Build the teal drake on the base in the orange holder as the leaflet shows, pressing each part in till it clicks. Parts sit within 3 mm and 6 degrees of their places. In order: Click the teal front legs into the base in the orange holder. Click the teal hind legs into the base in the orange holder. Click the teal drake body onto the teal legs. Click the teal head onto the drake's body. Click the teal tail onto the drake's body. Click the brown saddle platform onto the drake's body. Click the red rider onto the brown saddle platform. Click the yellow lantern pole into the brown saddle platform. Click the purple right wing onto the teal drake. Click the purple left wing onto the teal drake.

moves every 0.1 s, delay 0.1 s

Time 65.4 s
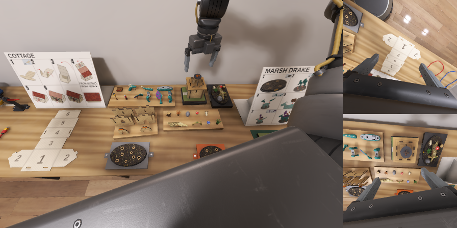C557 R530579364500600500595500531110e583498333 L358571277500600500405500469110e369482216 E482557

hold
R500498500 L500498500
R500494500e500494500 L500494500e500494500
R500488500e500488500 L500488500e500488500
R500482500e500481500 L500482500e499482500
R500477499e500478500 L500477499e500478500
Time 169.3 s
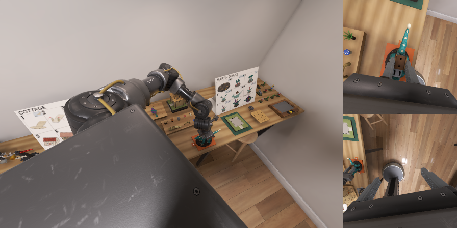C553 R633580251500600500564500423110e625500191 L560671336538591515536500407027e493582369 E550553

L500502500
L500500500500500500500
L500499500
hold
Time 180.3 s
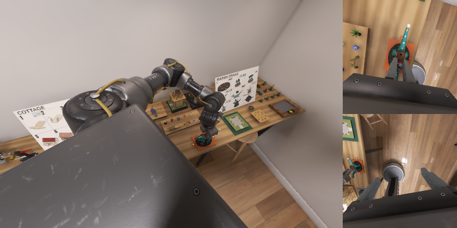C553 R633580251500600500564500423110e625499190 L557663335522597510536501407015e500576367 E550553

L500505500
L500506500
L499509500
L499510500500500501500
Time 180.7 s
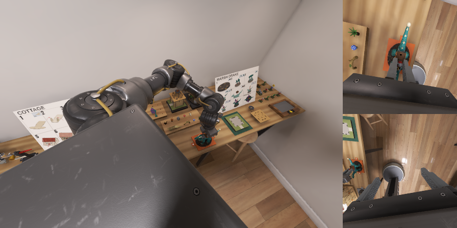C553 R633580251500600500564500423110e624499190 L558665335522597510536501407015e500577367 E550553

L499512500
L499515500
hold
hold
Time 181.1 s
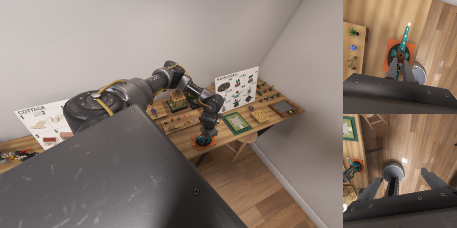C553 R633580251500600500564500423110e625499191 L558666336523597511537502407015e500578368 E550553

L499509500
L499505500
L499502500
L499500500
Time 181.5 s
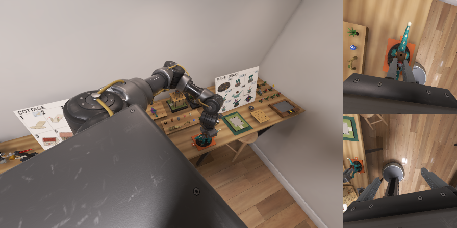C553 R633580251500600500564500423110e625499191 L558666335523597510536501407015e500578367 E550553

L499499500
L499499500500500500500
hold
hold
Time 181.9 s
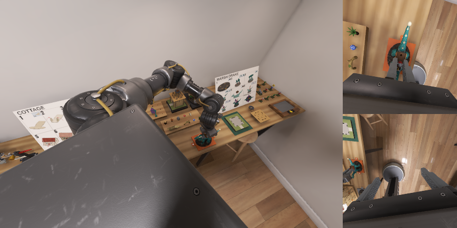C553 R633580251500600500564500423110e624499190 L557666335522597510536501407015e500578367 E550553

hold
L500500500500500500521
hold
hold
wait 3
